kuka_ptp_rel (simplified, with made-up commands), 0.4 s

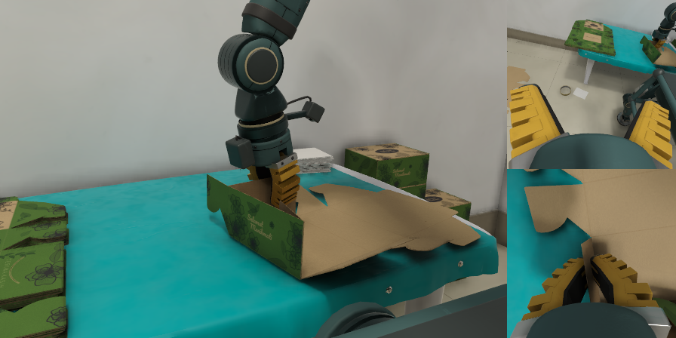R joints 116 89 35 84 -123 41 -15, 16 -551 393, -23 -6 -97, -24 97 0, 0. L joints 42 88 21 88 25 38 33, 463 58 572, -2 -92 -39, -100 0 5, 87. Torso joints 31. Camera 277 -23 604, -38 -88 -28, -92 39 -1

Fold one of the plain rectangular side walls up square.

R: PTP_REL {A1 0.34, A2 -0.25, A3 -3.28, A4 4.25, A5 -17.06, A6 -0.01, A7 18.14}
L: GRIP(87.0)
